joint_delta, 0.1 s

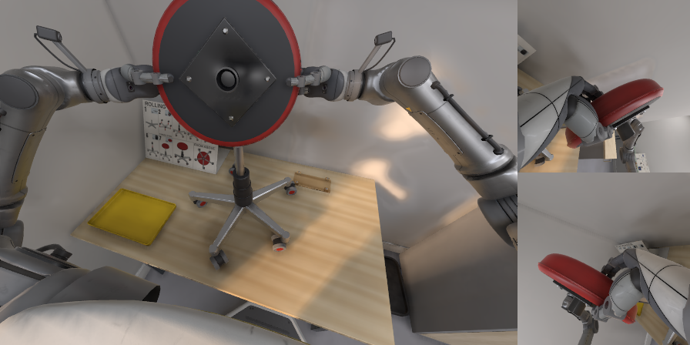R joints 62 38 -37 107 120 -42 73, 562 97 1240, -65 75 14, 69 65 -31, 58, tips 12 12 134, 27 85 136, 10 85 136, -11 47 60. L joints 1 61 32 132 117 -53 88, 480 305 1253, -2 -99 12, -95 6 32, 55, tips 15 -26 132, 26 -98 137, 8 -97 135, -10 -96 131. Torso joints 727. Base. Head 16 49. Camera 132 24 1423, 63 18 -75, 28 -96 0

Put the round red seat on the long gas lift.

R487470536483503478392485t500547490i495466490m496466487r500500500 L528461499491511482397485t495459483i498530498m499531493r500508500 T501 B500500500
